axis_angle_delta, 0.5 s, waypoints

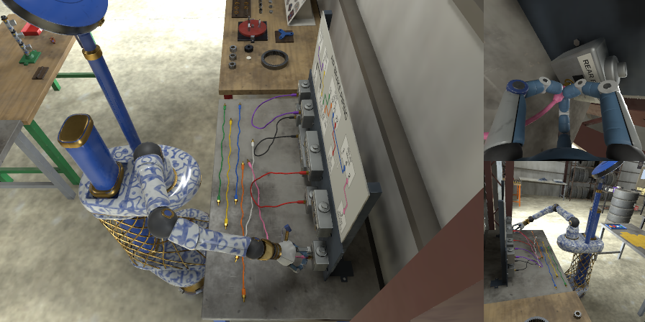R 676 -299 77, 82 11 -56, 39 -82 41, 8, tips 0 -12 132, 5 3 126, -15 8 132. Base. Camera 475 -745 1305, -4 59 -81, 100 3 -3

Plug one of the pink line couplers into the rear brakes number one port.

position: -0.4 -0.2 -0.1; rotation: 0.09 -0.87 -0.49 2.9; gripper: 0.7; thumb: 0.0 -0.1 0.0; index: 0.0 0.0 0.0; middle: 0.0 0.0 0.0
base: 0.0 0.0 0.0
